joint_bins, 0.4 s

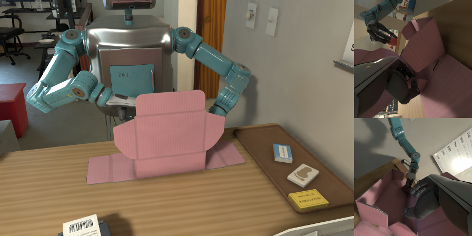R joints 69 23 -46 93 83 -65 -39, 555 3 132, 19 32 -93, 4 94 33, 45, tips 15 17 124, 22 77 126, 4 77 125. L joints 59 52 -52 96 90 -42 -70, 602 203 37, 55 -10 -83, -7 98 -16, 0, tips 17 -37 106, 20 -50 108, 7 -45 63. Torso joints 215. Base. Camera 1363 -27 593, -87 17 -47, 18 98 1

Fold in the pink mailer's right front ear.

143 126 113 115 107 121 97 119 128 128 128 128 128 128 128 128 128 128 128 128 128 128 128 128 0 128 128 128 128 128 128 128 128 128 128 128 128 128
